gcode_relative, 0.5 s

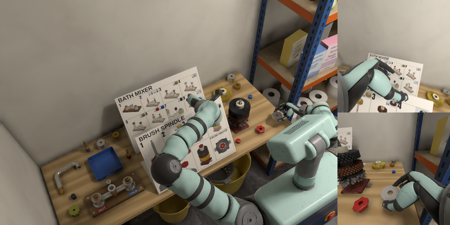R 437 -304 66, 25 69 -68, 94 -34 1, 25, tips 13 14 104, 13 67 105, 5 37 53. L 533 82 349, 42 -61 -68, -82 -57 0, 41, tips 12 -3 105, 13 -76 106, 5 -36 63. Base. Camera -192 533 1347, 57 -24 -78, -49 -87 -9

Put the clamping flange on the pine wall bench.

T1 G91 G1 X-8.5 Y-14.9 Z-51.1 A0.3 B-0.2 C-1.7 S10.3
T2 G91 G1 X0.3 Y0.1 Z-0.2 A0.0 B0.0 C0.0 S41.4
